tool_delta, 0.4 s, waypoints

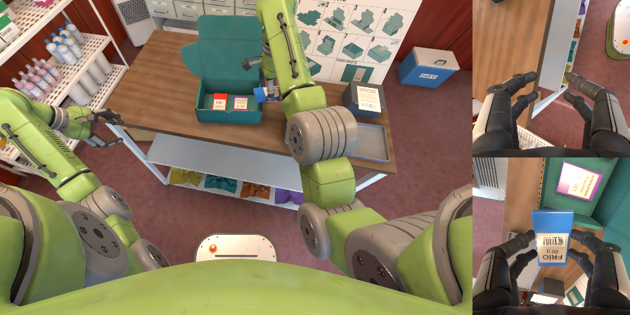R 117 490 496, 11 99 1, -19 1 98, 52, tips 19 -31 146, 18 37 146, -18 36 146, -18 -32 146. L -403 550 378, 37 86 35, 0 38 -93, 44, tips 19 29 146, 18 -30 147, -18 -30 146, -18 29 146. Base. Head 0 63. Camera 626, 0 89 45, 100 0 0

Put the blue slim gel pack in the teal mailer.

R619542493503501525486t500516496i500475495m500473493r500524493 L500500500500500500499t500500500i500500500m500500500r500501500 B500500500
